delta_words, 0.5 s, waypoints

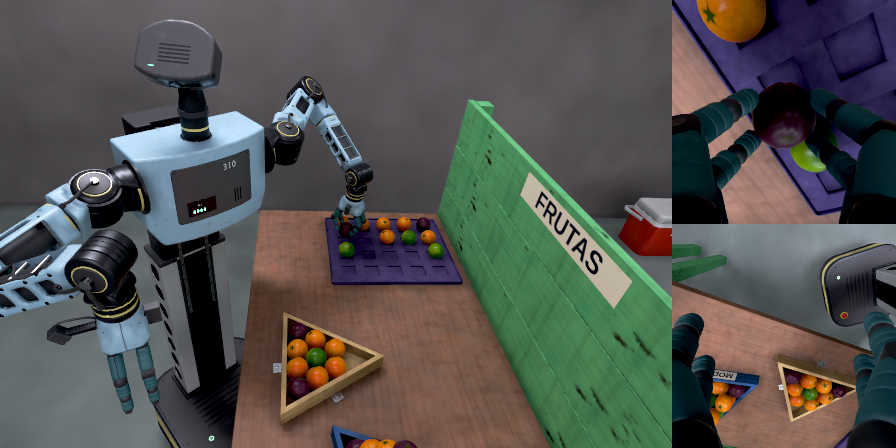R -276 604 413, 0 100 0, -44 0 90, 112, tips 19 -66 131, 19 66 131, -19 66 131, -19 -66 131. L 106 847 1168, -8 99 11, 90 12 -41, 34, tips 19 25 131, 19 -26 131, -19 -26 131, -19 26 131. Base. Camera 928, 5 58 81, 100 -8 0

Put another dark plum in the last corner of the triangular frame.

R near 1 L right 9 up 48 near 113 tipnear 3 tipleft 1 close 16t500495499i500509498m500509498r500491498 B500500500
